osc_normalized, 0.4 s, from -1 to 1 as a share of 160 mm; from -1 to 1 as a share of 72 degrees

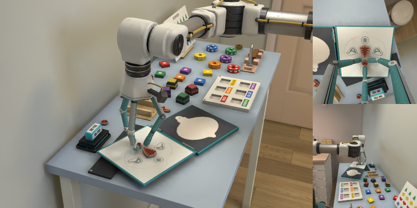R 563 140 37, 1 0 -100, 77 63 1, 23, tips 0 -18 199, 14 9 199, -16 10 200. Base. Camera 169 902 648, 36 -79 -50, -91 -41 0

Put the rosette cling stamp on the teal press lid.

[0.289, -0.168, 0.065, 0.001, -0.016, -0.155, 0.61, 0.000, -0.030, 0.000, 0.036, 0.018, 0.000, -0.025, 0.011, 0.000, 0.000, 0.000, 0.000]
